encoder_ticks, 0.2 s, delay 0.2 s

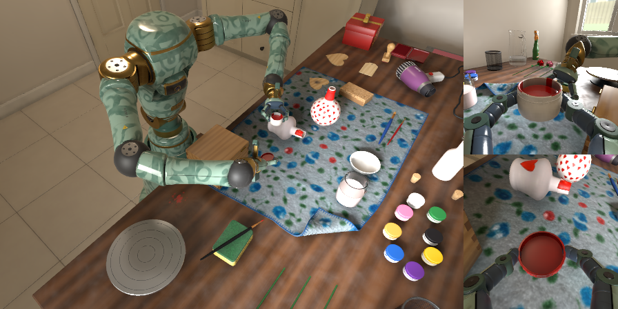R joints 87 39 -84 77 137 -60 -6, 487 -36 829, -8 85 -52, 92 26 30, 34, tips 0 -22 96, 0 23 96. L joints 106 59 -119 121 -77 -24 -112, 453 55 895, 58 -81 0, -81 -58 -1, 28, tips 0 19 96, 0 -20 96. Torso joints 227. Camera 751 -527 1463, -41 52 -75, 79 62 0
3037,2489,1089,2926,3609,1371,1977,34,0,-22,96,0,23,96,3250,2721,694,3430,1175,1777,771,28,0,19,96,0,-20,96,227

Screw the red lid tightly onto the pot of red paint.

3035,2542,1152,3013,3582,1393,1732,20,0,-10,92,0,6,92,3249,2721,694,3429,1175,1777,771,13,0,-10,80,0,20,69,228
